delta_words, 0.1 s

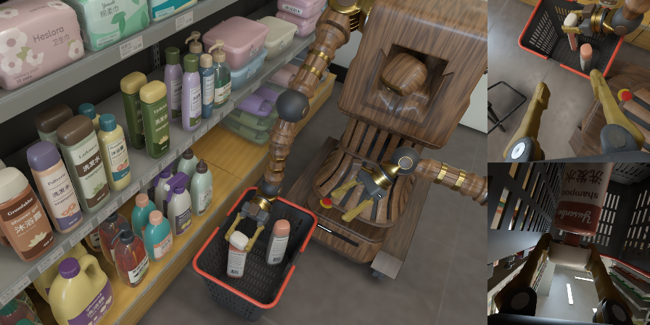R 68 981 672, -48 39 -78, 85 -1 -53, 56. L 352 799 688, -61 79 -11, -18 1 98, 71. Camera 1182, 6 69 72, 100 -9 0

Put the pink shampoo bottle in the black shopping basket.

R down 2 close 10
